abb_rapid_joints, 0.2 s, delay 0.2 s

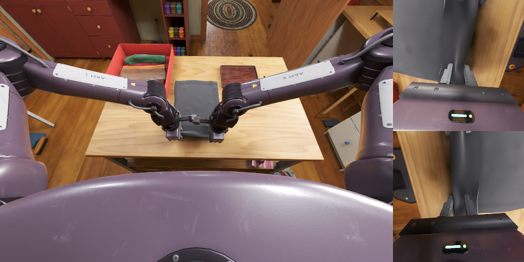R joints 97 29 -123 116 -52 -14 82, 382 -65 19, 15 14 -98, 99 0 16, 27. L joints 96 32 -122 115 -52 -14 78, 394 78 17, 16 -14 -98, -99 -1 -16, 27. Torso joints 709. Base. Head 0 63. Camera 98 0 603, 46 0 -89, 0 -100 0
T_ROB_R: MoveAbsJ [96.9,28.5,-122.8,116.2,-51.5,-14.3,81.8], vmax, fine, tool0;
T_ROB_R: g_MoveTo 26.8;
T_ROB_L: MoveAbsJ [95.6,31.6,-121.7,115.1,-52.1,-14.3,78.4], vmax, fine, tool0;
T_ROB_L: g_MoveTo 26.9;
Set_torso [709.1];
Set_base [0.0,0.0,0.0];
Set_head [0.0,63.0];

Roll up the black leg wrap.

T_ROB_R: MoveAbsJ [96.5,28.6,-123.0,116.3,-51.3,-14.5,81.7], vmax, fine, tool0;
T_ROB_R: g_MoveTo 18.9;
T_ROB_L: MoveAbsJ [95.5,31.4,-122.6,115.5,-51.2,-15.1,78.6], vmax, fine, tool0;
T_ROB_L: g_MoveTo 19.4;
Set_torso [711.7];
Set_base [0.1,0.1,0.0];
